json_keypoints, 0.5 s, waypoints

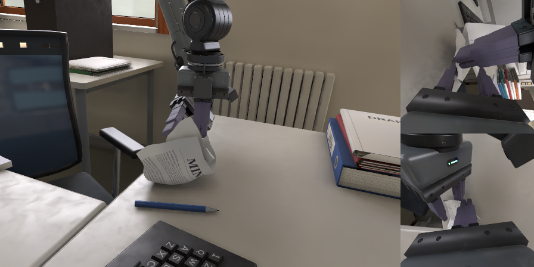R 514 8 77, 2 1 -100, 99 13 2, 1. L 472 -1 52, -9 -92 -38, -60 -25 76, 51. Base. Camera 599 -557 291, -14 92 -36, 98 18 7
{"right": {"points": [512.2, 6.7, 196.9, 503.7, 6.4, 76.7, 525.0, 9.1, 77.1]}, "left": {"points": [482.7, 109.3, 97.3, 451.1, -10.3, 79.0, 493.8, 7.5, 25.5]}, "base": [0.0, 0.0, 0.000]}

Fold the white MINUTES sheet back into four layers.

{"right": {"points": [512.3, 6.3, 196.8, 504.5, 6.0, 76.6, 524.3, 8.5, 77.0]}, "left": {"points": [482.4, 99.3, 93.5, 454.3, -21.4, 76.5, 492.1, -1.6, 20.1]}, "base": [-0.1, -0.1, -0.001]}
